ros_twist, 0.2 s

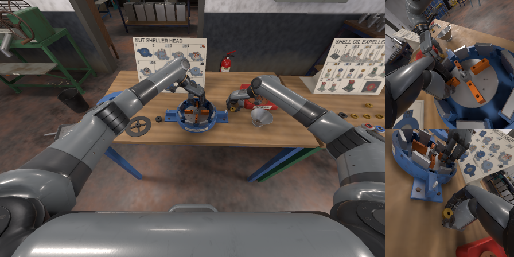R 651 -231 17, 0 0 -100, 54 84 0, 24, tips 16 24 124, 25 66 126, 6 63 125, -13 40 67. L 649 -22 49, -2 -5 -100, 6 100 -5, 6, tips 17 -36 123, 25 -58 124, 6 -58 124, -14 -43 56. Base. Head 0 54. Camera 123 0 553, 58 0 -81, 0 -100 0

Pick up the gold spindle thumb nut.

right_twist: {linear: {x: 0.001, y: 0.003, z: 0.002}, angular: {x: 0.00, y: 0.00, z: 0.00}}
right_gripper: {position: 0.009}
right_thumb: {thumb_x: 0.003, thumb_y: -0.008, thumb_z: -0.003}
right_index: {index_x: 0.002, index_y: 0.015, index_z: 0.003}
right_middle: {middle_x: 0.000, middle_y: 0.018, middle_z: 0.002}
right_ring: {ring_x: 0.000, ring_y: 0.000, ring_z: 0.000}
left_twist: {linear: {x: -0.002, y: 0.000, z: -0.001}, angular: {x: 0.00, y: 0.00, z: 0.00}}
left_gripper: {position: 0.000}
left_thumb: {thumb_x: 0.000, thumb_y: 0.000, thumb_z: 0.000}
left_index: {index_x: 0.000, index_y: 0.000, index_z: 0.000}
left_middle: {middle_x: 0.000, middle_y: 0.000, middle_z: 0.000}
left_ring: {ring_x: 0.000, ring_y: 0.000, ring_z: 0.000}
cmd_vel: {linear: {x: 0.000, y: 0.000}, angular: {z: 0.00}}
head: {pan: 0.00, tilt: 0.00}
